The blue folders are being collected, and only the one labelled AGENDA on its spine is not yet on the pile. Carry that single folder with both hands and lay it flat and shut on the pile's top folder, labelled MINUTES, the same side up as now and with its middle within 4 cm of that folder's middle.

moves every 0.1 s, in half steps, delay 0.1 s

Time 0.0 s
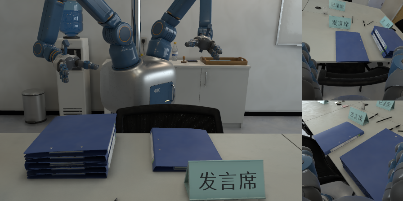C516 R431550514579529446441511420115t500428616i515570617m485570617e414462559 L558533568481526405405471511115t500572616i515429617m485429617e563450656

hold
R500494500 L500494500
R500482500e500484500 L500482500e500484500
R500468500e498468498 L500468500e502466498
R498456500e500456500 L500456500e500456500
R498448500e504452504 L500448500e494452508
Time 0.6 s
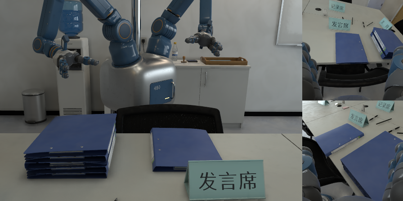C516 R431543514579529445441511420115t500428616i515570617m485570617e414456559 L558526568481526405405471511115t500572616i515429617m485429617e563444656

R500450502e504452504 L498448500e494454508
R500458502e500460500 L500458502e498458500
R500462500e498462500 L500462502e500460498
R500462498e498462500 L500462500e502462498
R500460500e500460500 L500460500e502460500
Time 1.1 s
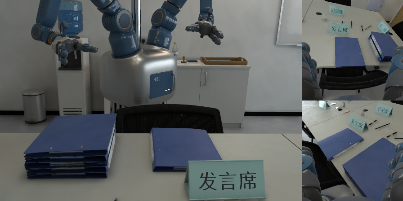C516 R431531514579529445441511420115t500428616i515570617m485570617e414444560 L558514568481526405405471511115t500572616i515429617m485429617e562432657

R500462502e500462498 L500462500e502462498
R500472502e496470494 L500472500e508468490
R500488500e494484494 Le508482490
hold
hold
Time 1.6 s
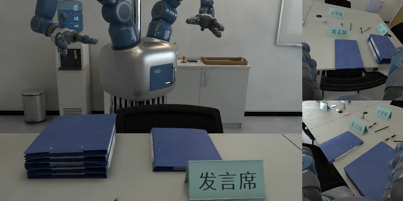C516 R431525514579529445441511420115t500428616i515570617m485570617e414438559 L558508568481526406405471511115t500572616i515429617m485429617e564425655

hold
hold
R502498500506500500500t500501500i500498500m500498500 L498500496500500502500t500499500i500502500m500502500
R508500500512502501500t500507500i500492500m500492500 L500504490502500506500t500492500i500508500m500508500
R516500501522504505500t500512500i500488500m500488500 L499510484505502512500t500488500i500512500m500512500
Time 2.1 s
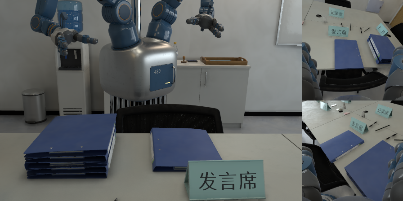C516 R432525514578531446440515421115t500430616i515568618m485568618e415436559 L557508567480527406406469511115t500570616i515432618m485432618e564426655

R522502501532506507500t500511500i500489500m500489500 L499514478507502518500t500489500i500511500m500511500
R530504501540510506500t500510499i500490499m500490499 L501520472507502522500t500489499i500510499m500510499
R534508501546512508500t500510499i500490499m500490499 L499528468509502524500t500489500i500511500m500511500
R538510502546514510500t500511500i500489500m500489500 L497532466511500524500t500489500i500511500m500511500
R542512502546514510500t500512500i500488500m500488500 L497534466511500524500t500489500i500512500m500512500
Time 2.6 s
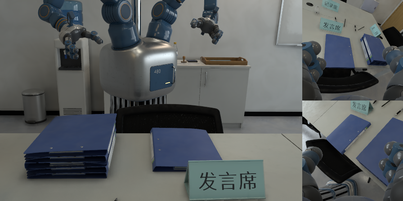C516 R441527514570556456431537438082t500447616i515551617m485551617e425427564 L557515559473529408414449509081t500553616i515449618m485449618e569432647

R542516502545516512500t500512500i500488500m500488500 L495538466513500523500t500489500i500511500m500511500
R544518502545518512500t500511500i500488500m500488500 L494542464513498521500t500489500i500512500m500512500
R546520502541520512500t500512500i500488500m500488500 L494544464513496521500t500488500i500512500m500512500
R544524502537522514500t500503500i500497500m500497500 L495548466515496521500t500497499i500503499m500503499
R546526502533522515500t500512497i500491498m500491498 L495548468515496519500t500488497i500510498m500510498
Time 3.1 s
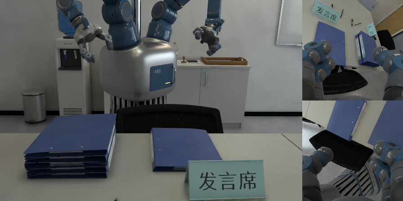C516 R453532515555579472417547469052t500462616i515536618m485536618e432422567 L556527549468533411428431500052t500538616i515463618m485463618e574442636

R546528502531522515500t500504500i500497500m500497500 L493550468515494517500t500496500i500504500m500504500
R544530502527522513500t500510497i500492498m500492498 L493550468515492517500t500491498i500507499m500507499
R540532502523522513500t500499501i500500501m500500501 L493552468515492515500t500501501i500500501m500500501e502538460
R540530504519522513500 L493552470513492513500e498538460
R540530502516522511500i500502501m500502501 L493552472513492513500e500540464
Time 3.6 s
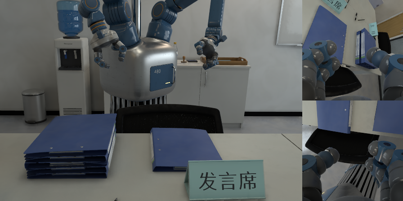C516 R465541515539590482408539498042t500467615i515532617m485532617e436424562 L554542540467540414440421486042t500533615i515468617m485468617e576453625

R542534502514524511500 L491554474515490513500i500499500m500499500e498540464
R544538502513528513500 L491554474515488513500e497538466
R552550504511534514500 L493554476515488513500e497542468
R562560503507540514500 L493554476514488511500
R566568503501544512500 L493554476514486509500e503546478
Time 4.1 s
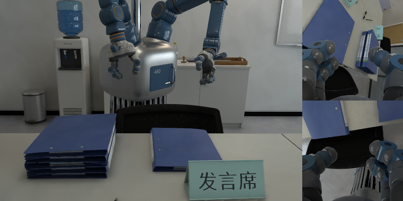C516 R480554516522596483408527529045t500466616i515533618m485533618e451430549 L552557532470547417454417469045t500534616i515467617m485467617e576465616

R564570505496546510500 L493554478514486509500e514552489
R558570506490548506500e553566440 L493554480512484509500e509552488
R554568506484548503500e544576440 L491554480512482509500e499550482
R546564504482546497500 L491556482514482509500e491546476
R540560504480546493500 L491558482514480509500
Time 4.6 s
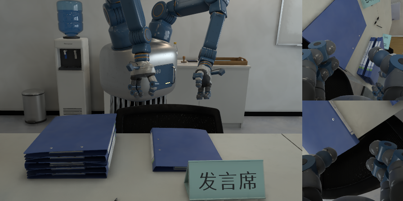C516 R496573517507594467428528564045t500466616i515533618m485533618e466449533 L550573526478555420468418452045t500535616i515467617m485467617e577479611

R536556502478544489500 L491556482512478507500
R532552503475540485500 L491552484512478507500
R528548503473538483500 L493548488512478507500
R524546503473538481500 L496546490510476506500
R520544503473536477500 L494546490508476506500e469530473
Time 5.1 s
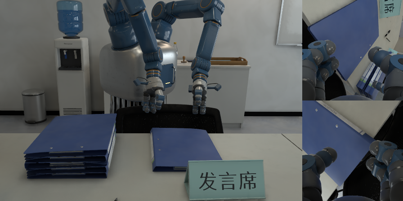C516 R504588518503583445463552577045t500466616i515533618m485533618e474475523 L548588522490563423486423438045t500535616i515467617m485467617e568487602

R518540503473534475500 L492544490508476506500e467526475
R514536503475528475500 L496536494508478504500e465518475
R508530502479524479500e500582496 L498528496506482502500e479506487
R506520502485516485500e486564497 L496518496504486502500e479510483
R504510502492508490500e484542499 L496512498502492502500e481504487
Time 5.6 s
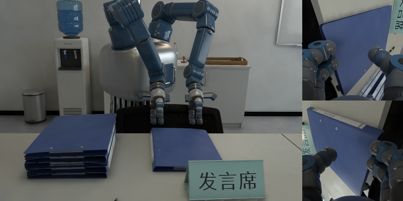C516 R508597519502570428495572570045t500466616i515533618m485533618e476498522 L547597520502568426501426432045t500535616i515467617m485467617e561493596

R500504500496504494500 L500504500500496500500e488500493
Le498502498
hold
hold
R504510506498484500500e492516500 L502510504
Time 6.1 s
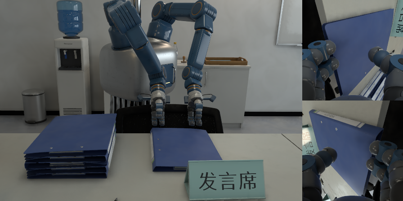C516 R508598519503568427498573568045t500466616i515533618m485533618e475500522 L547598520503568427503426432045t500535616i515467617m485467617e560493595

R508522512496472500500e482532501 L504522506498500500500
R506538510496480500500e490544504 L502538506496500500500
R502546504494492500500e500550508 L500546502494502500500
R500542496e488548507 L500542496494502500500
R499526486496500498500e476538505 L501526486
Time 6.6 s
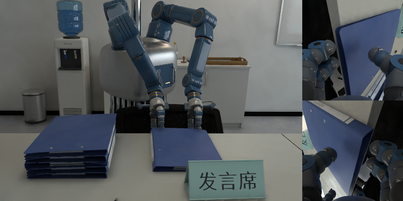C516 R509608520513565425488576564045t500466616i515533618m485533618e472512523 L548608521502565424502424435045t500535616i515467617m485467617e561505597

R499512482e480516501 L499512484498500498500
R499502482 L497502484
R500492490498500500500 L500490490498500500500
R500482498496500498500 L500482498496500500500
R500474502494500496500 L500474502492498500500
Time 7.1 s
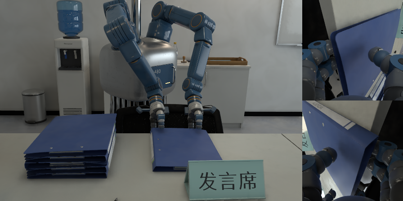C516 R510608517514563424489578562045t500466616i515533618m485533618e469513522 L548607517503563423502423437045t500535616i515467617m485467617e560507597

R498468500490500496500 L500468502488500501500
R498464500486500497500 L500468502486500501500
R498462500484500497500 L500470500484500499500
R498464500484500495500 L500470496484500499500
R498468500484502495500 L500470490484500501500
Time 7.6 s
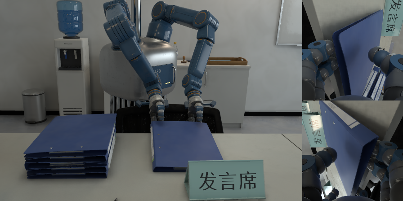C516 R509598517516553416492585552046t500466616i515534618m485534618e469511522 L548599517503552415502415448045t500535616i515467617m485467617e565505599

R500472500484502497500 L499474488484500501500
R500474500486500497500 L499476488486500499500e502502502
R498480500488500497500i500499500 L500476492488500499500e502494502
R498486498490500498500m500499500 L500474496490500500500e506492504
R500488494490500498500i500499499m500499499 L500478498490500500500e506498504
